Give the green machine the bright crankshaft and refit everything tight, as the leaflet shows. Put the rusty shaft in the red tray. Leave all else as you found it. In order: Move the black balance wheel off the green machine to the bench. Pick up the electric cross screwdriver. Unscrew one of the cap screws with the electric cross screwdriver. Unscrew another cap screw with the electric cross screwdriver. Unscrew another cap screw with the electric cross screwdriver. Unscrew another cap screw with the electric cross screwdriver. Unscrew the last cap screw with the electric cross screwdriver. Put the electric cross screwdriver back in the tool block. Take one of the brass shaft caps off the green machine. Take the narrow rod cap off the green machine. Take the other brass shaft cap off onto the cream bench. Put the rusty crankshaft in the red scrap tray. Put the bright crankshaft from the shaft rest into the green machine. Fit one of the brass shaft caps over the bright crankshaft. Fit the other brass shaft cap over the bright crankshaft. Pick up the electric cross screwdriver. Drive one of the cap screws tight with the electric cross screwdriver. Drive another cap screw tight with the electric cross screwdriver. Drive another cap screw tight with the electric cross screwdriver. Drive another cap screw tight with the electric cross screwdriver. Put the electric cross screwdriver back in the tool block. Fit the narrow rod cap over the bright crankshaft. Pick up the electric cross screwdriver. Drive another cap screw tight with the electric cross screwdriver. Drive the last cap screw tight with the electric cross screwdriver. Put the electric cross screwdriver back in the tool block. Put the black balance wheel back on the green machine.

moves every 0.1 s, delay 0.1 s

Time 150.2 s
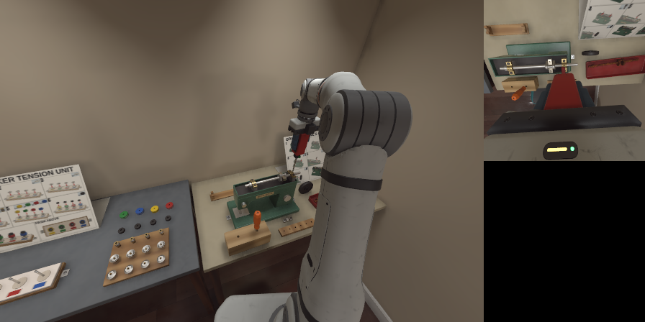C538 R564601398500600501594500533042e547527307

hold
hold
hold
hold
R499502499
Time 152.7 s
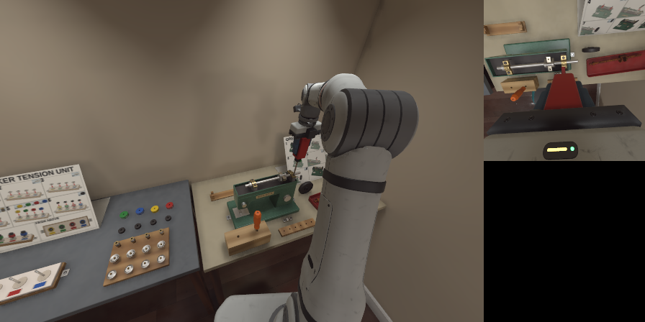C538 R564603397500600501595499532042e547527307

hold
hold
hold
hold
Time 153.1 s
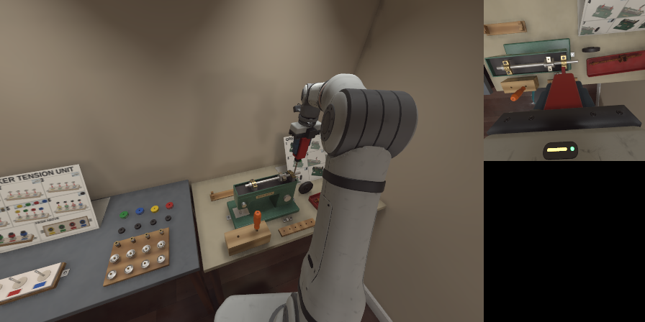C538 R564603397500600500594499533042e547527307

hold
R500508500
hold
R500509500
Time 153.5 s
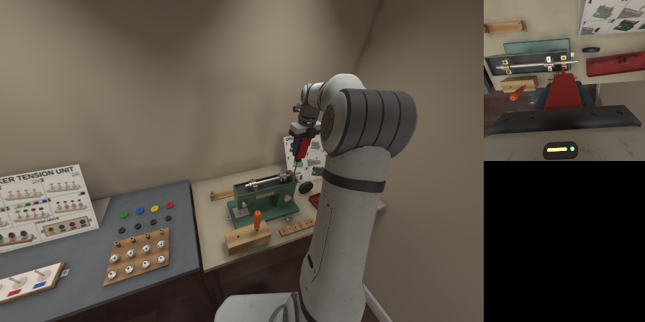C538 R564603397501600500594499534042e547527307

hold
hold
R500497500500497501500
R499486499500492501500
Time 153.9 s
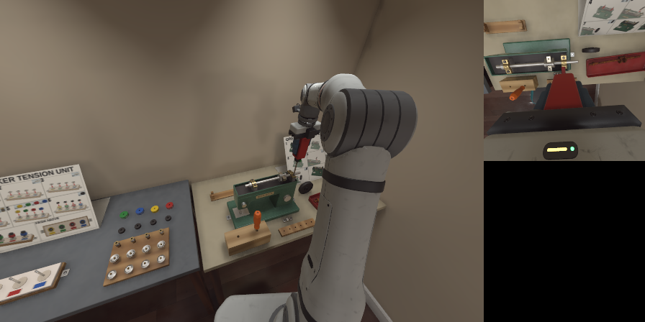C538 R564603397501600500594499534042e547527307

R494477495
R486475487
R472487476
R460499466500501500500
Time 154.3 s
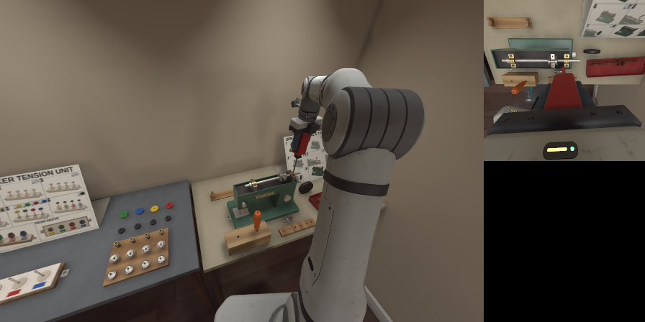C538 R560596394500600501591500541042e544524300

R452505459
R449505456499502500500
R449506457
R449507457
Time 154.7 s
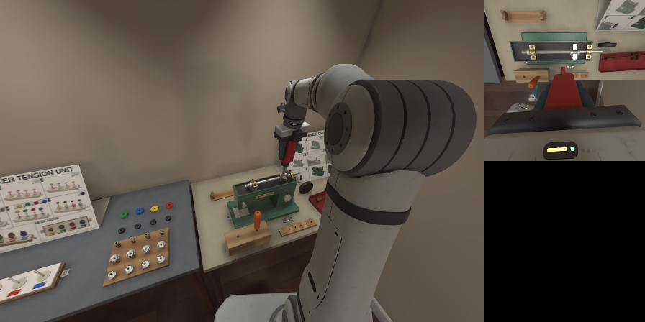C538 R541598377501600500592499539042e538519284

R449507456500501501500
R449507456500502501500
R449511457
R451518459499502501500
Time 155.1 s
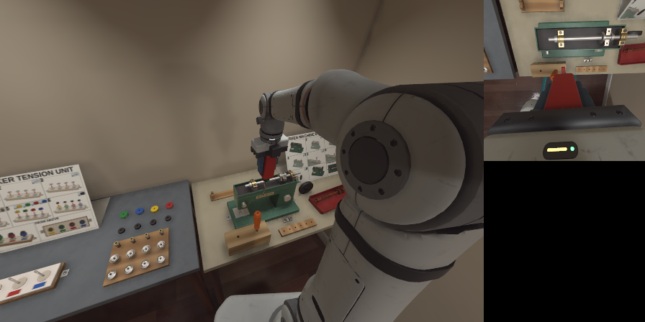C538 R520601360501600501593499537042e537517270

R456529463
R462539469499502501500
R471551477500502500500
R480557484500502500500
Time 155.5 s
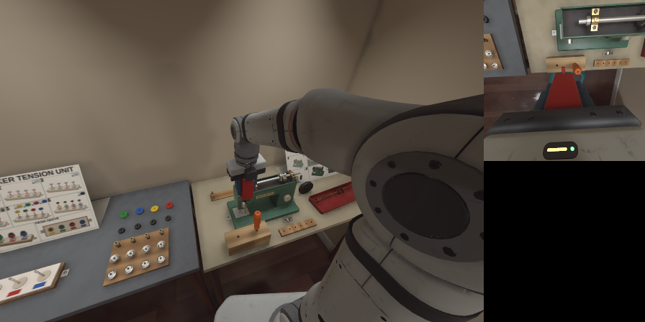C538 R505612347500600500594500535042e537517267

R489550491
R495537496500501501500
R499520499
hold
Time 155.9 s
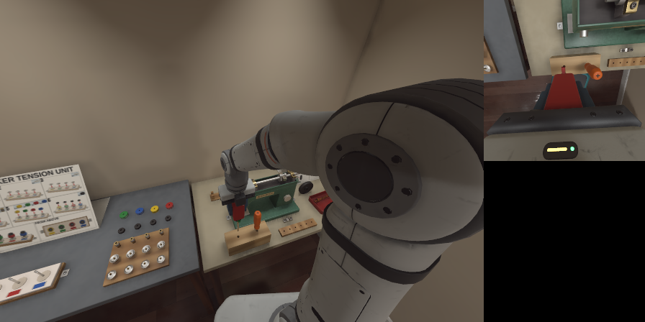C538 R499633342500600500594500533042e532518276

hold
hold
R501505499
R502511498
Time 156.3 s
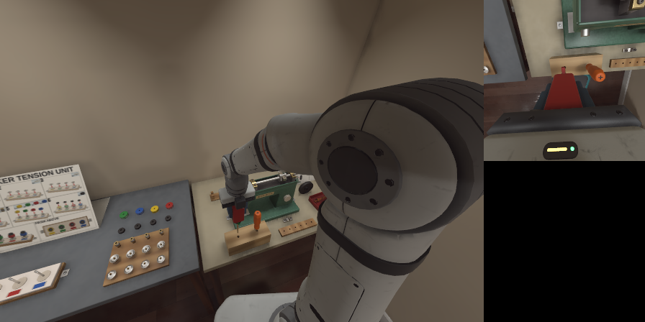C538 R499634342500600501594500533042e532518276

R502514498
R501514499
R500517500
R500520500
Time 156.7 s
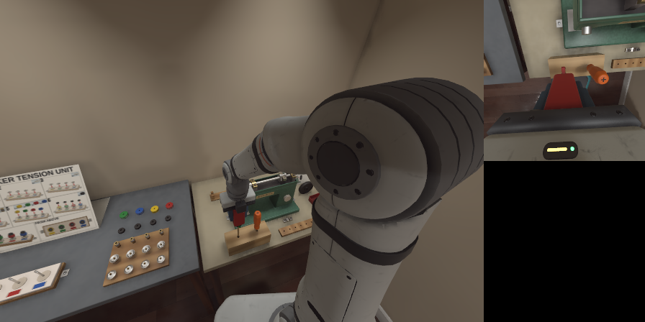C538 R499640341500600500594500533042e530519280

R500523501
R500525500
R500525500
R500521501
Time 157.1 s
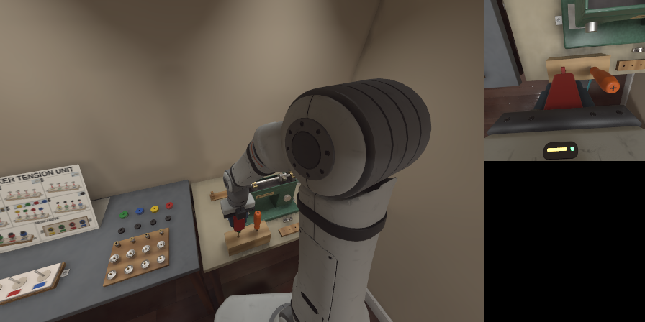C538 R499650341500600500594500533042e526521288

R500512501
hold
R500499500
hold
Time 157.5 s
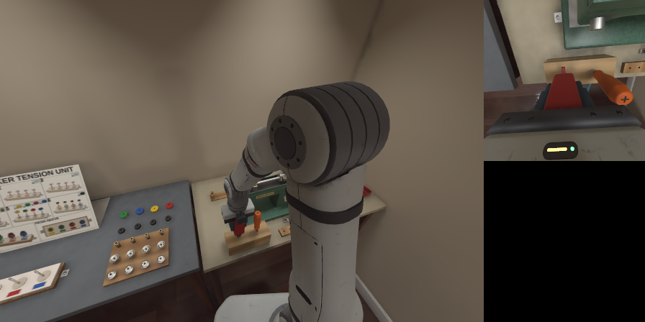C538 R499655341500600500594500533042e524522291

R500500500500500500528
hold
hold
hold
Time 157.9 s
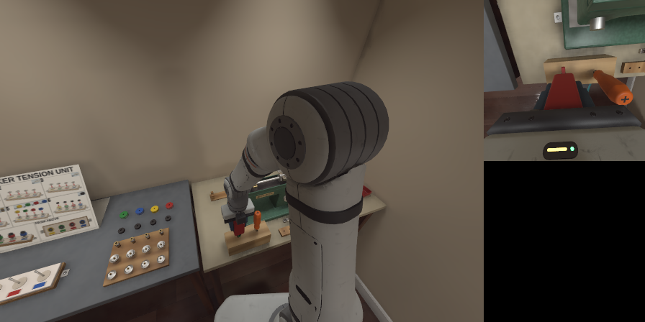C538 R499655341500600500594500533047e524522291

hold
hold
hold
hold
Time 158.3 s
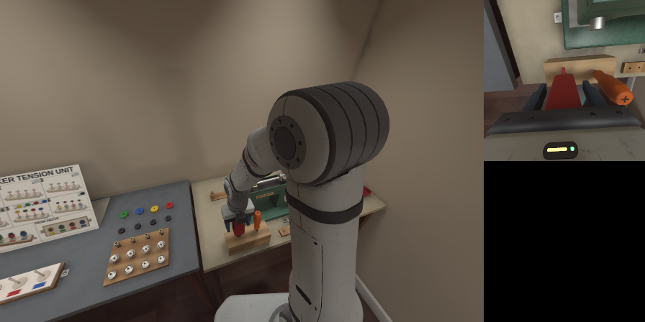C538 R499655341500600500594500533070e524522291

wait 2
R500490500
R500481500
R500473500
R500470500
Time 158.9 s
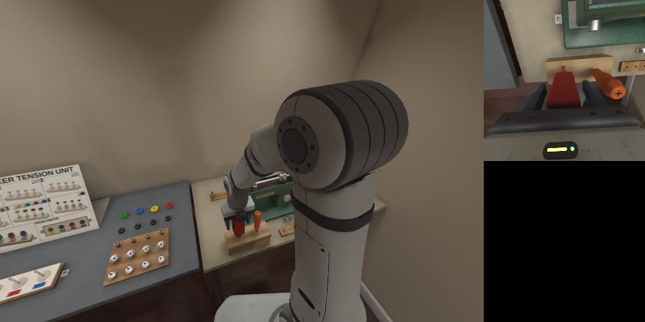C538 R499649341500600500594500533070e527520286

R500468500
R501468500500500500496
R504464502
R510462505
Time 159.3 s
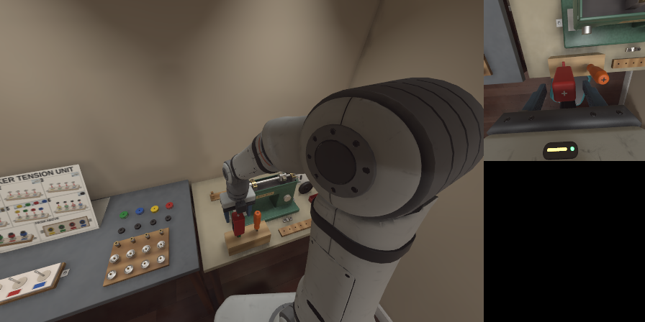C538 R500635342500600500594500533066e532518276

R521471510
R532486515
R543504522
R551516525
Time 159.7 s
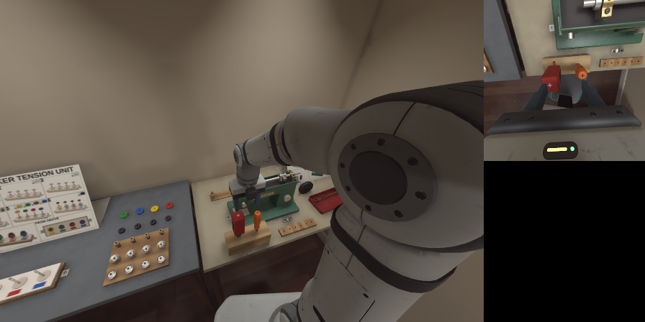C538 R509627346499600500594500533066e535517272

R554523526
R554525527
R554526527
R553527526
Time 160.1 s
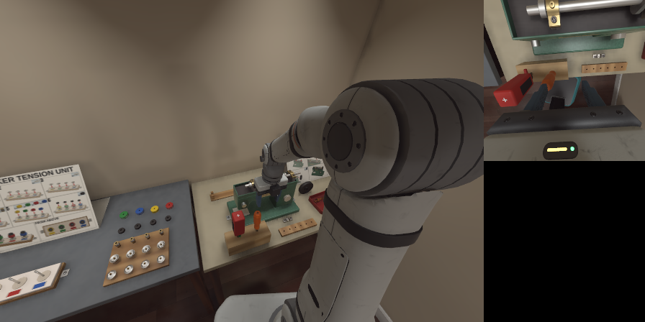C538 R531636357499600500594501533066e537519283

R551532525
R547538523
R541546520
R534552517
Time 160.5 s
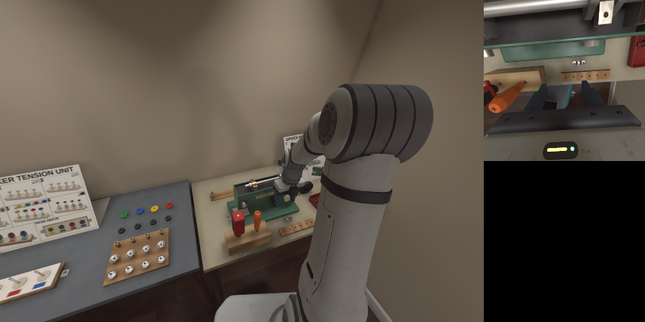C538 R552652367499600500594501533066e544526304

R524557512501501498500
R516558508
R509550505
R504537502
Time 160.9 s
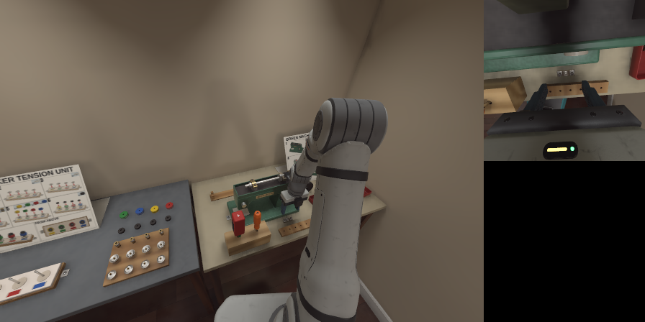C538 R560674371500600500595500532066e550537322

R501519500500500500500
R500507499
hold
hold
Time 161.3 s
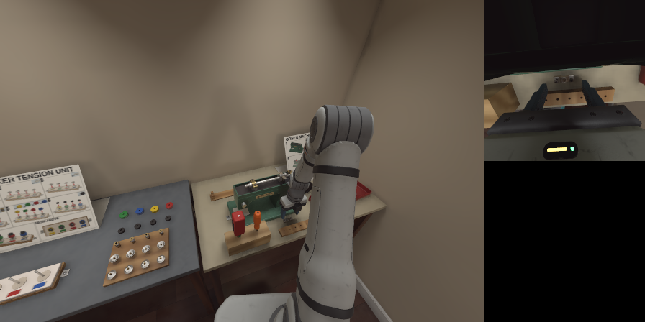C538 R560679371500600500595500532066e551540325

R500510500
R500521500
R500528500
R499526500
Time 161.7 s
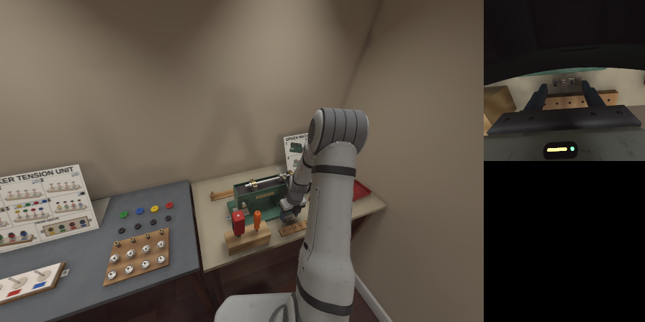C538 R560686371500600500595500532066e552544330

R499516500
R500506500
hold
R500500500500500500471
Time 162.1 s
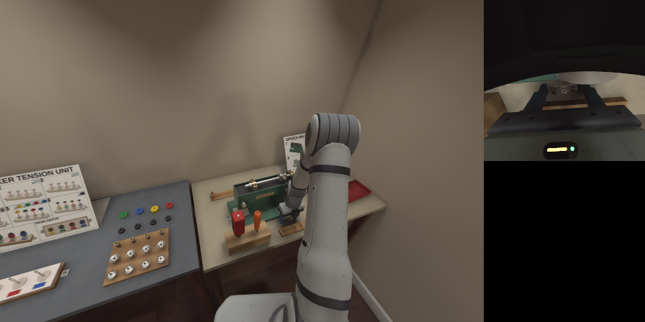C538 R560691371500600500595500532066e553547333

hold
hold
hold
hold
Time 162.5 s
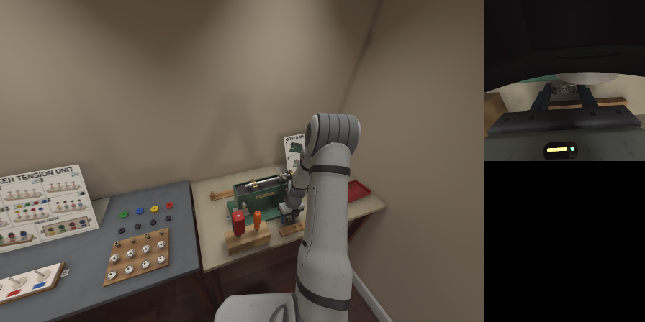C538 R560691371500600500595500532049e552547333

hold
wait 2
R500494500
R500486499
R500472499
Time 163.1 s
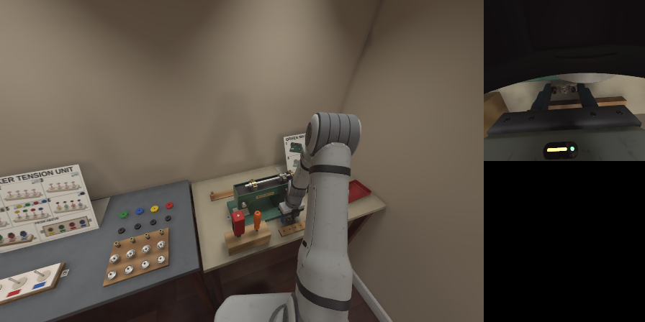C538 R560688371500600500595500532049e552545331

R500460500
R500446501
R499437501
R498433505
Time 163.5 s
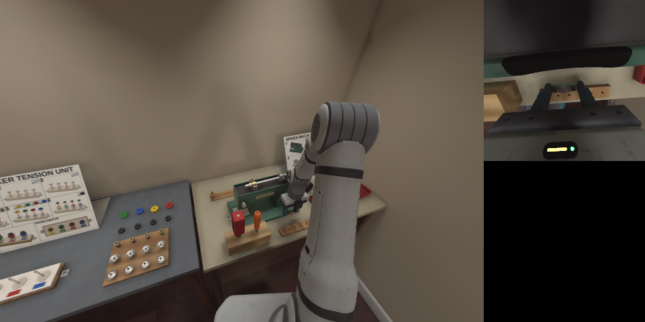C538 R560668371500600500595500532049e549534317

R496435509
R495445512500498500500
R495456513500493500500
R495464514500482500500
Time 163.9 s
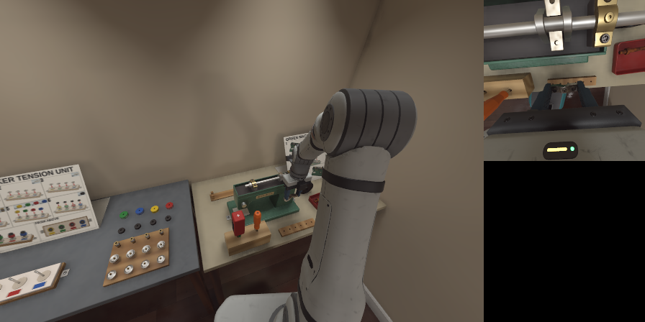C538 R558645376500600500593500536049e546526305

R494466517500471500500
R493465519500464500500
R492464522500462500500
R491465525500462500500
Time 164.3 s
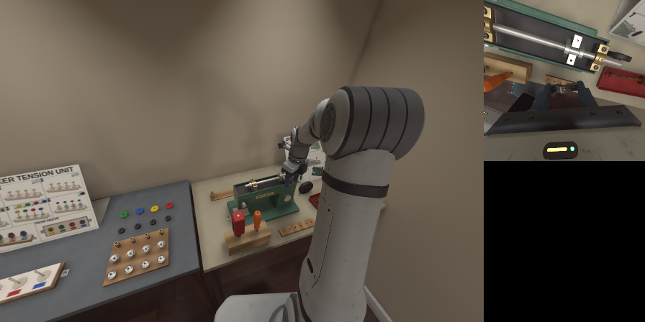C538 R556631383500600500568500574049e544525303

R490468527500461500500
R490475526500461500500
R491484523500462500500
R494501517500462500500
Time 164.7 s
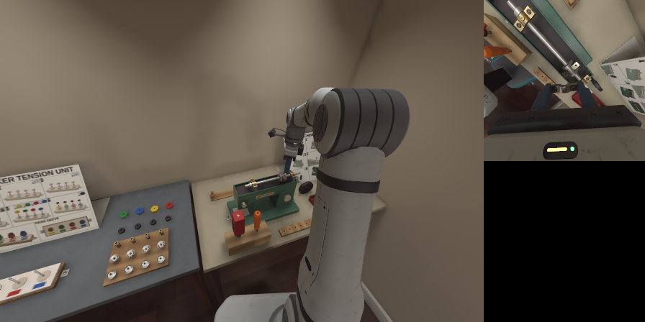C538 R552620394500600500520500598049e543527307

R496516511500463500500
R498526506500467500500
R499526502500473500500
R500518500501484500500
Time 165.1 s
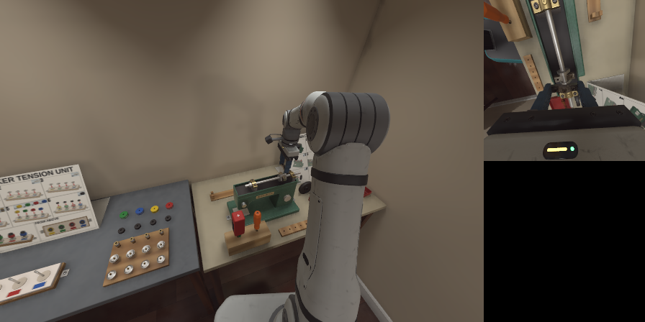C538 R551629397500600499473501596049e543530313

R500508500
hold
hold
R500507500
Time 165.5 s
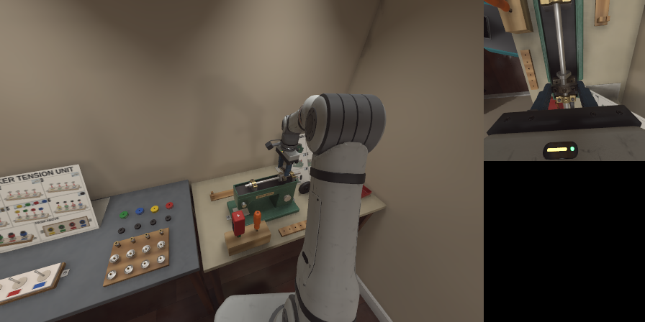C538 R551631397500600500468500595049e543531313

R500514500
R500514500
R500509500
R501505498
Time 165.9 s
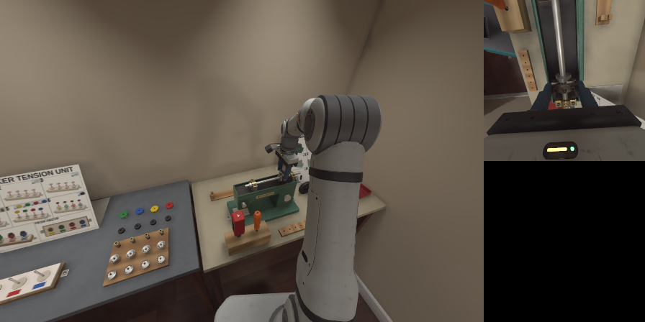C538 R551636397500600500468500595049e543532315

R502503498
R500501500
R498500501
R498501501499500499500
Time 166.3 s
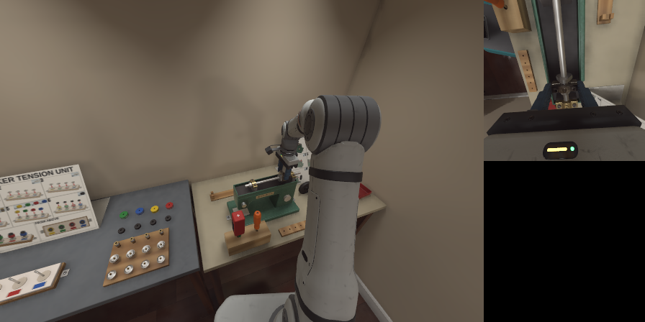C538 R551637397500600500468500595049e543532316

R501501500
R501501499500500500500
hold
hold
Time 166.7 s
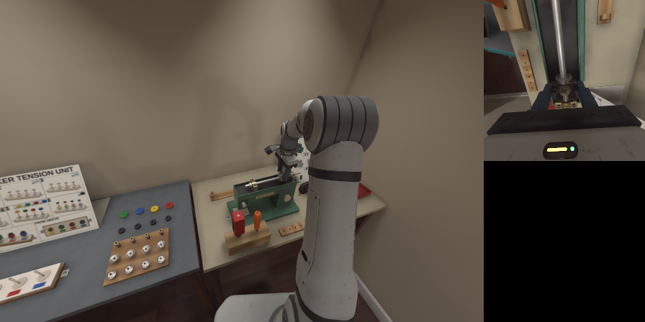C538 R551637397500600500468500595049e543532316

hold
hold
R500500500500500500515
hold
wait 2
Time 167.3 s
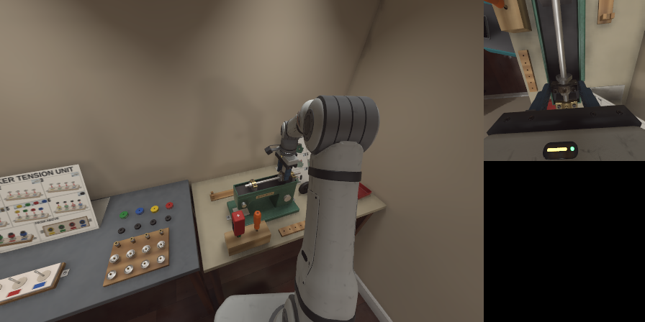C538 R551637397500600500468500595062e543532316

hold
hold
R500489500
R499478499500502500510
R496468495500511500500
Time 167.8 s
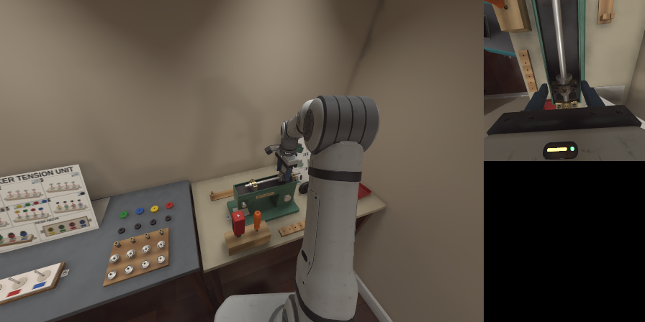C538 R551634397500600500469500595064e543531314

R490467489500522500500
R480476478500529500500
R469489466500532500500
R461501457500533500500
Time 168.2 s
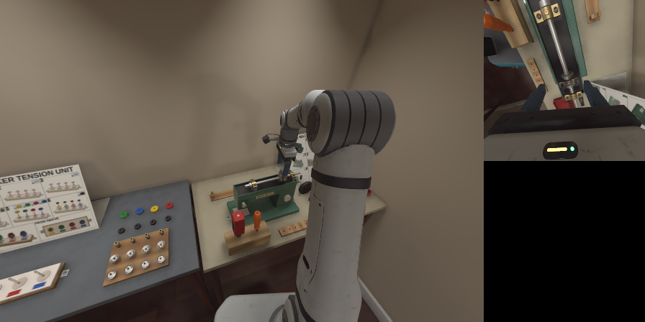C538 R545623390500600500499500600074e540526304

R456505453500535501500
R455508451500535501500
R454508450500535501500
R454509450499535500500
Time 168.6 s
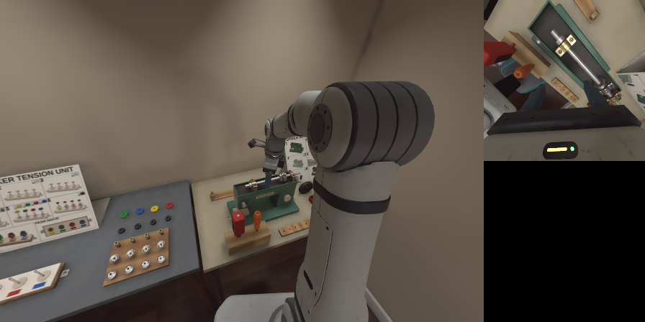C538 R528626371500600501546499589074e535520289

R454508450499536501500
R454508451500536501500
R455508452500534501500
R463507460499528501500
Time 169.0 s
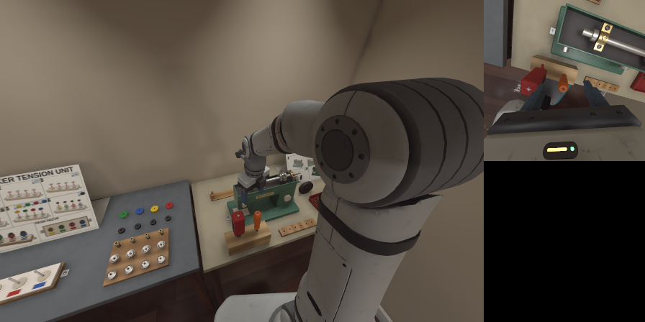C538 R509629351501600501583499555074e533518277

R473505471499521501500
R486503485499511501500
R494500495
R499500500
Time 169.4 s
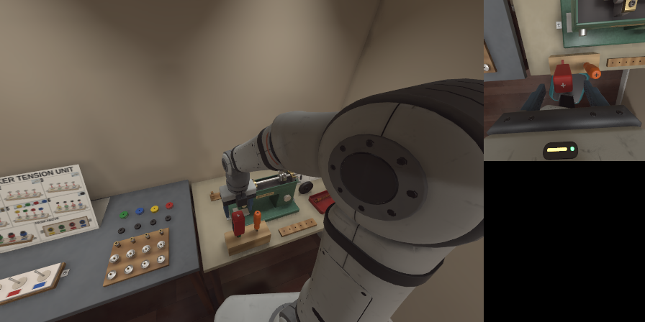C538 R500631341501600500594499533074e533517274

R500500500500500500500
hold
hold
R500510500
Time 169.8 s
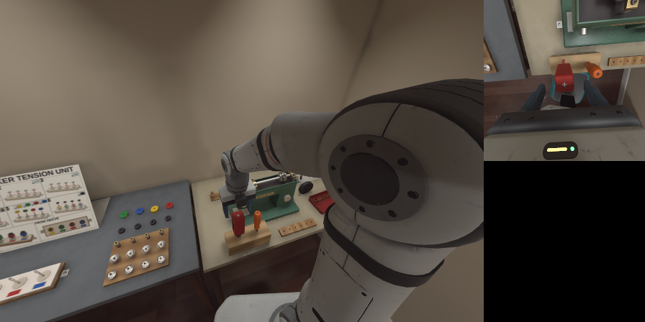C538 R499631341501600500594499533074e533517273

R500521500
R500529500
R500531500
R500532499501500501500
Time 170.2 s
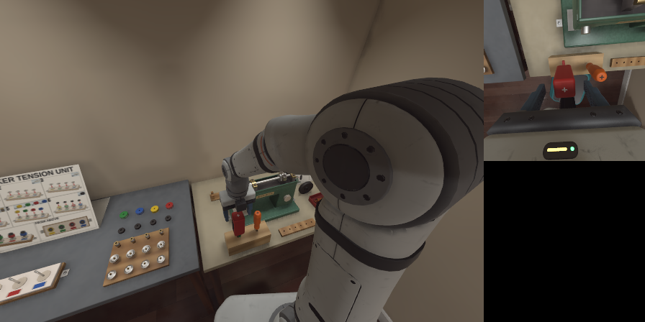C538 R499639341501600500594499533074e530519280

R500532500
R500529500
R500525500
R500515499
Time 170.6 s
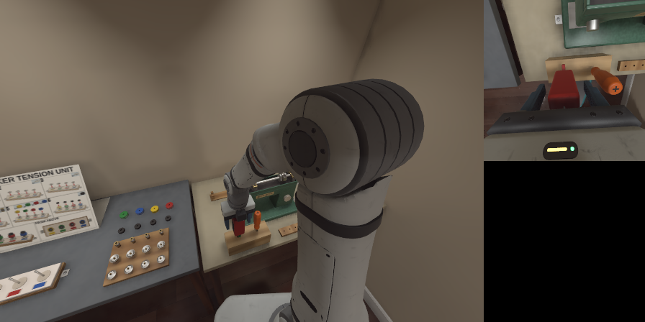C538 R499652341500600501594500533074e525521289

R501506499
hold
R500499500500501500460
R500499500500501500460
